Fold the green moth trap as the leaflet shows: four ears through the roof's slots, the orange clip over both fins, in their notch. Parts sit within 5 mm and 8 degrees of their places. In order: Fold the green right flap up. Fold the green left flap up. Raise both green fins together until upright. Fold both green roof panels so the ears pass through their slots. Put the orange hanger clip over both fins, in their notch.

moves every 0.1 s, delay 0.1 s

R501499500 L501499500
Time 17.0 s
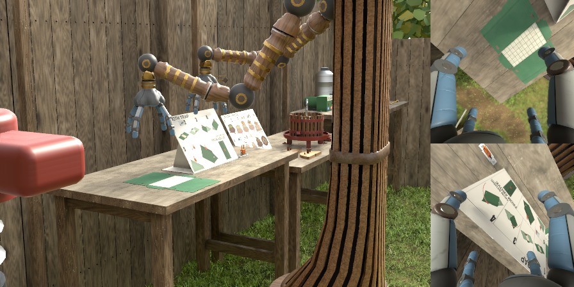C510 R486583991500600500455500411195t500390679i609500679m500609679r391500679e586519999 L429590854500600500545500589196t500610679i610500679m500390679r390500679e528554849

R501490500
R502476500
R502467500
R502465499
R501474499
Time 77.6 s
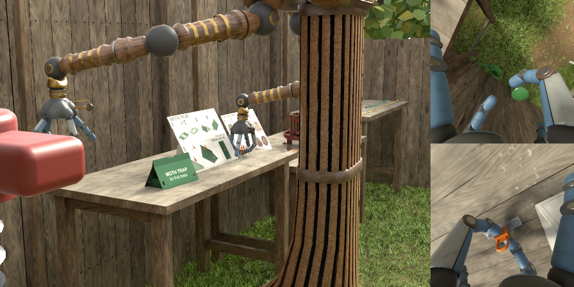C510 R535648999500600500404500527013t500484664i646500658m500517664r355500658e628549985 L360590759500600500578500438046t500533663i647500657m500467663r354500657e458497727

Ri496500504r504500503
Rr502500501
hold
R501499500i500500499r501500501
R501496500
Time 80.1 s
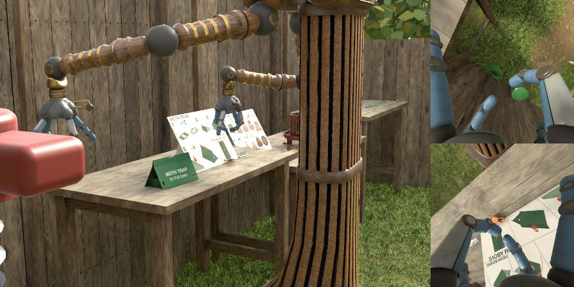C510 R512608958501600500408501538008t500486663i644500659m500514663r356500659e611549989 L360590758500600500578500438046t500533663i647500657m500467663r354500657e458497727

Rt500505500m500494500
Rt500505500m500494500
R502499500500500500500t500503500m500498500r499500500
R501501498t500500499i499500501m500499498
R501512490498498501500t500494500m500505499r501500501
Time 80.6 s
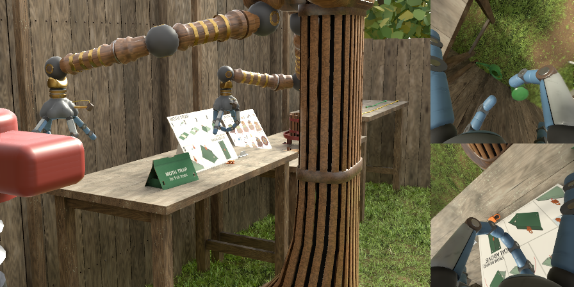C510 R512608957501600500408501539000t500491663i646500657m500509663r353500657e610549989 L360590758500600500578500438046t500533663i647500657m500467663r354500657e458497727

R502523481497495502500t500486501i500500501m500514500r501500501
R503529476496494502500t500481500i501500500m500520500
R502531475496494502500t500485499m500516500
R500533477496494502500
R498534479496495502500
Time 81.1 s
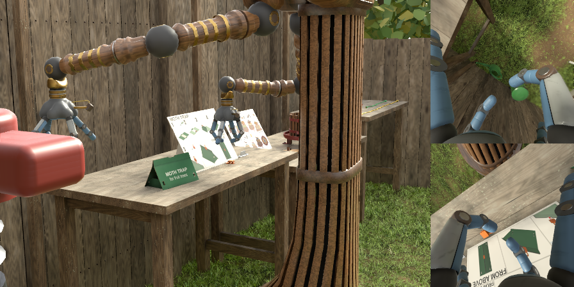C510 R512624944499600493404501529038t500470663i645500659m500528662r354500657e611555983 L360590758500600500578500438046t500533663i647500657m500467663r354500657e458497727

R498535483496495502500
R498534488496495502500i502500498m500501500
R498528493497496501500
R499521497498497501500
R500512500499498501500
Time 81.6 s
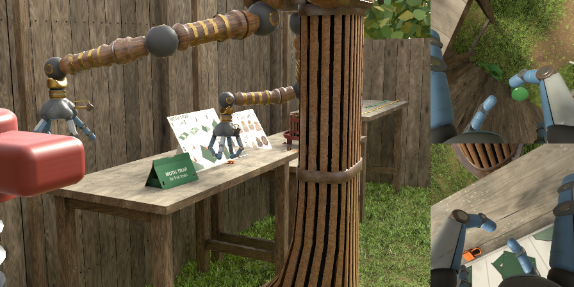C510 R510640938498599487402500521040t500470663i644500659m500530663r354500657e610559979 L360590759500600500578500438046t500533663i647500657m500467663r354500657e458497727

hold
Ri503500497
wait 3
R502499501
hold
hold
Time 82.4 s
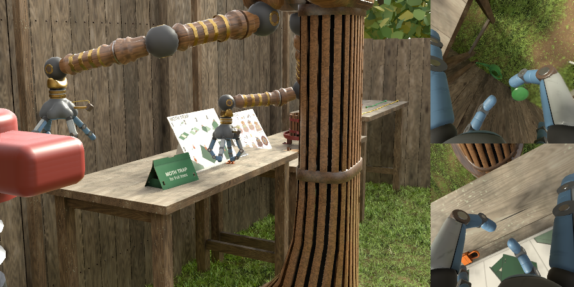C510 R510641938497599487402500520040t500470663i644500660m500530663r354500657e611559979 L360590759500600500578500438046t500533663i647500657m500467663r354500657e458497727

hold
R500505499
R499509498
R499509498
R500507500
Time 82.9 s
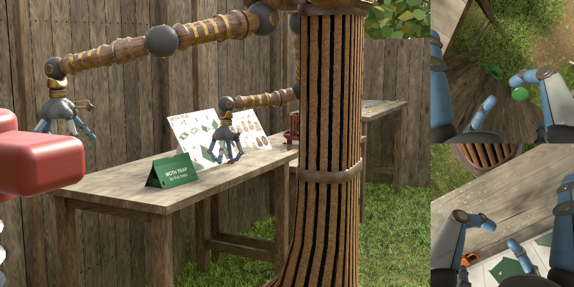C510 R509644937497599487402500520040t500470663i644500660m500530663r354500657e610560978 L360590759500600500578500438046t500533663i647500657m500467663r354500657e458497727

R501505501
R502502500
R504501498
R507500496
R511500494
